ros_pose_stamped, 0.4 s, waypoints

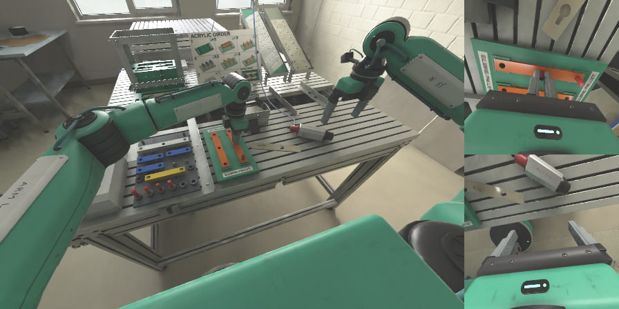R 449 -491 182, 0 -1 -100, 0 -100 1, 110. L 576 -179 52, -1 0 -100, -100 -2 1, 10. Camera 130 -27 481, 65 -20 -74, -30 -95 0
right_pose: {position: {x: 0.4488, y: -0.4909, z: 0.1815}, orientation: {x: 1.000, y: 0.000, z: 0.001, w: 0.003}}
right_gripper: {position: 0.1100}
left_pose: {position: {x: 0.5761, y: -0.1785, z: 0.0519}, orientation: {x: 0.714, y: -0.700, z: -0.003, w: 0.004}}
left_gripper: {position: 0.0104}

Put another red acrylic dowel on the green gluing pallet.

right_pose: {position: {x: 0.4493, y: -0.4907, z: 0.1813}, orientation: {x: 1.000, y: 0.000, z: 0.001, w: 0.003}}
left_pose: {position: {x: 0.5766, y: -0.1783, z: 0.0517}, orientation: {x: 0.714, y: -0.701, z: -0.004, w: 0.005}}
left_gripper: {position: 0.0234}
